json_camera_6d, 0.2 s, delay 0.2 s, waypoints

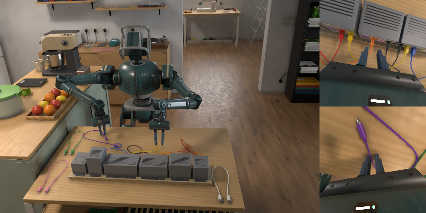R -377 178 1960, 5 89 45, -92 22 -32, 13. L -3 201 1621, -2 100 -4, -99 -2 12, 25. Base. Camera 1020, -4 -90 -44
{"right": {"position": [-0.377, 0.178, 1.960], "rotation": [0.386, 0.398, -0.833, -0.921, 0.217, -0.323], "gripper": 0.013}, "left": {"position": [-0.003, 0.201, 1.621], "rotation": [-0.116, -0.043, -0.992, -0.993, -0.018, 0.117], "gripper": 0.025}, "base": [0.000, 0.000, 0.000]}

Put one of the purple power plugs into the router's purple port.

{"right": {"position": [-0.377, 0.176, 1.959], "rotation": [0.387, 0.397, -0.832, -0.921, 0.218, -0.324], "gripper": 0.022}, "left": {"position": [-0.003, 0.201, 1.621], "rotation": [-0.120, -0.036, -0.992, -0.992, -0.023, 0.121], "gripper": 0.025}, "base": [0.000, 0.000, 0.000]}
